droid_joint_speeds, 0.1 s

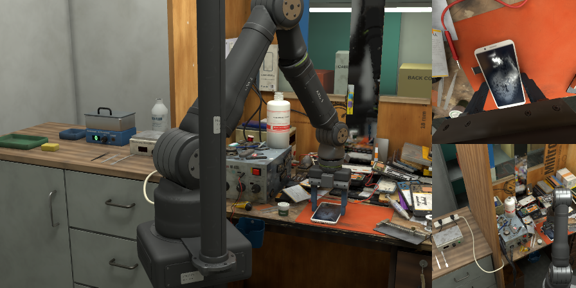R joints 74 44 100 0 36 -31, 156 -461 21, 0 0 -100, -68 -73 0, 71. Camera -1116 336 597, 91 -33 -25, -34 -94 -1

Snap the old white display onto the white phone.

[0.00, 0.00, 0.00, 0.00, 0.00, 0.00, 0.12]
